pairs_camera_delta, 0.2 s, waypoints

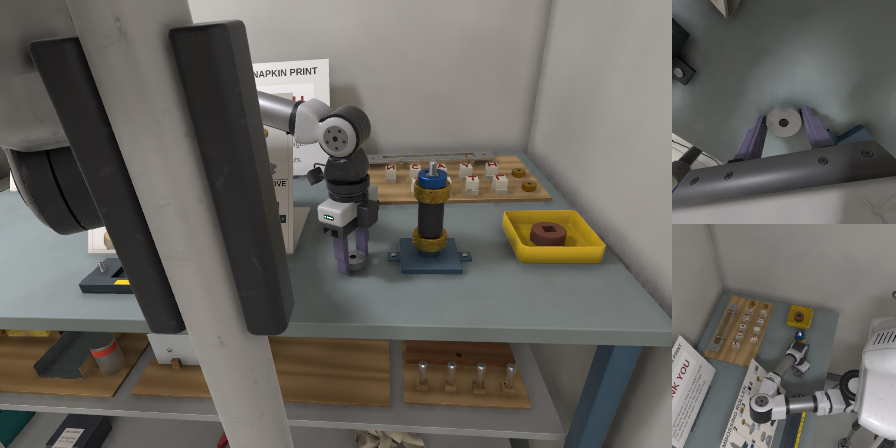R 30 59 697, 8 87 48, 57 -43 69, 49. Base. Camera 407, -7 -87 -48

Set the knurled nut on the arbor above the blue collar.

position x=+0 y=+0 z=+0 grip=-16 | base forward=+0 left=+0 turn_left=+0.0
